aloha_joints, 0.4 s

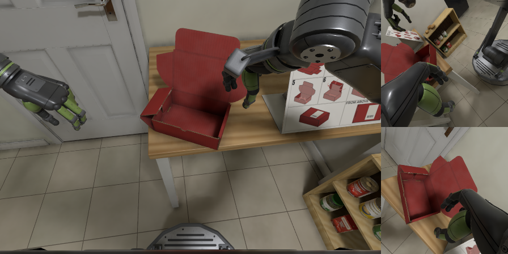R joints 78 39 -53 131 66 -103 53, 397 -114 1038, 3 -7 -100, 92 40 0, 46, tips 15 17 125, 23 77 126, 6 78 125, -10 40 67, -21 40 59. L joints 49 71 -36 102 116 -93 -66, 376 315 960, 1 0 -100, 11 99 0, 47, tips 15 -16 124, 24 -77 125, 6 -77 126, -10 -40 66, -21 -39 59. Torso joints 374. Base. Head 0 54. Camera 88 -5 1334, 59 0 -81, 0 -100 0
[0.860, 1.234, -0.623, 1.773, 2.016, -1.629, -1.161, 0.48, 0.015, -0.016, 0.124, 0.024, -0.077, 0.125, 0.006, -0.077, 0.126, -0.010, -0.040, 0.066, -0.021, -0.039, 0.059, 1.356, 0.686, -0.917, 2.281, 1.156, -1.801, 0.920, 0.48, 0.015, 0.017, 0.125, 0.023, 0.077, 0.126, 0.006, 0.078, 0.125, -0.010, 0.040, 0.067, -0.021, 0.040, 0.059, 0.374, 0.000, 0.000, 0.000, -0.001, 0.944]

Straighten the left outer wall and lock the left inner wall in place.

[0.863, 1.235, -0.622, 1.787, 2.016, -1.626, -1.147, 0.49, 0.015, -0.016, 0.124, 0.024, -0.077, 0.125, 0.006, -0.077, 0.125, -0.011, -0.041, 0.067, -0.021, -0.039, 0.059, 1.353, 0.701, -0.907, 2.291, 1.165, -1.798, 0.918, 0.48, 0.015, 0.017, 0.125, 0.023, 0.077, 0.126, 0.006, 0.077, 0.125, -0.010, 0.040, 0.066, -0.021, 0.040, 0.059, 0.374, 0.065, 0.064, -0.142, 0.000, 0.944]
